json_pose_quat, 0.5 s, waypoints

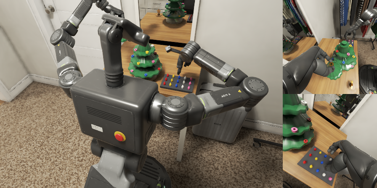R 492 -125 914, -3 17 -99, 98 19 0, 44, tips 15 17 124, 23 76 125, 7 76 126, -10 40 66, -21 39 59. L 532 249 1089, -32 -27 -91, -65 76 0, 5, tips 15 -31 124, 16 -58 126, 6 -45 63, -10 -42 56, -22 -42 51. Base. Camera -377 -325 1596, 63 33 -70, 40 -91 -7
{"right": {"position": [0.492, -0.125, 0.914], "rotation": [0.065, -0.635, -0.768, -0.055], "gripper": 0.044, "thumb": [0.015, 0.017, 0.124], "index": [0.023, 0.076, 0.125], "middle": [0.007, 0.076, 0.126], "ring": [-0.010, 0.040, 0.066], "little": [-0.021, 0.039, 0.059]}, "left": {"position": [0.532, 0.249, 1.089], "rotation": [0.204, 0.336, -0.916, 0.074], "gripper": 0.005, "thumb": [0.015, -0.031, 0.124], "index": [0.016, -0.058, 0.126], "middle": [0.006, -0.045, 0.063], "ring": [-0.010, -0.042, 0.056], "little": [-0.022, -0.042, 0.051]}, "base": [0.000, 0.000, 0.000]}

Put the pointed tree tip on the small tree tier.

{"right": {"position": [0.492, -0.125, 0.913]}, "left": {"position": [0.519, 0.140, 1.144], "rotation": [0.205, 0.336, -0.916, 0.075], "gripper": 0.000, "thumb": [0.016, -0.042, 0.121], "index": [0.018, -0.047, 0.122], "ring": [-0.011, -0.042, 0.056]}}
